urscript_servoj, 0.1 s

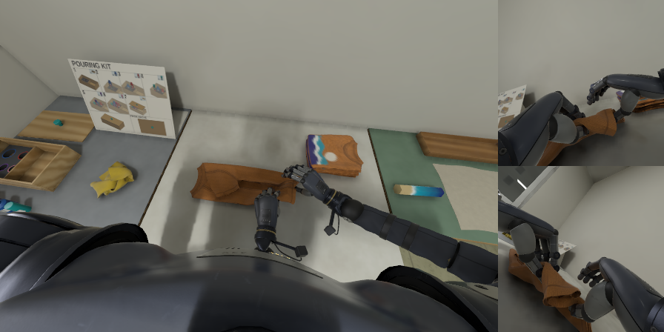R joints 19 60 -70 107 30 29 13, 396 -101 70, 37 69 -62, 34 52 79, 46, tips 15 17 124, 21 78 125, 4 79 125, -12 77 121, -28 79 109. L joints -15 8 -65 106 -92 -64 106, 337 -61 66, 72 -25 -64, -69 -28 -67, 0, tips 15 -37 126, 21 -53 126, 4 -50 126, -13 -47 122, -27 -49 109. Torso joints 744. Base. Head 8 60. Camera 116 9 638, 49 7 -87, 14 -99 0
servoj([0.3312, 1.0461, -1.2262, 1.8667, 0.5216, 0.5048, 0.2303]) # right
rq_move(132) # right
set_thumb([0.015, 0.017, 0.124]) # right
set_index([0.021, 0.078, 0.125]) # right
set_middle([0.004, 0.079, 0.125]) # right
set_ring([-0.012, 0.077, 0.121]) # right
set_little([-0.028, 0.079, 0.109]) # right
servoj([-0.2581, 0.1417, -1.1382, 1.8511, -1.5977, -1.1086, 1.8509]) # left
rq_move(255) # left
set_thumb([0.015, -0.037, 0.126]) # left
set_index([0.021, -0.053, 0.126]) # left
set_middle([0.004, -0.050, 0.126]) # left
set_ring([-0.013, -0.047, 0.122]) # left
set_little([-0.027, -0.049, 0.109]) # left
set_torso([0.744])
set_base([0.000, 0.000, 0.0000])
set_head([0.1409, 1.0487])

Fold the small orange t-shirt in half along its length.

servoj([0.3855, 1.0573, -1.2760, 1.8455, 0.4548, 0.5453, 0.2773]) # right
rq_move(133) # right
set_thumb([0.015, 0.016, 0.124]) # right
set_index([0.021, 0.077, 0.125]) # right
set_middle([0.004, 0.078, 0.125]) # right
set_ring([-0.012, 0.078, 0.122]) # right
set_little([-0.028, 0.080, 0.109]) # right
servoj([-0.2634, 0.1397, -1.1406, 1.8434, -1.6026, -1.1140, 1.8318]) # left
set_thumb([0.017, -0.059, 0.118]) # left
set_index([0.020, -0.039, 0.121]) # left
set_middle([0.004, -0.043, 0.123]) # left
set_little([-0.027, -0.050, 0.109]) # left
set_base([0.000, 0.000, -0.0003])
set_head([0.1428, 1.0471])
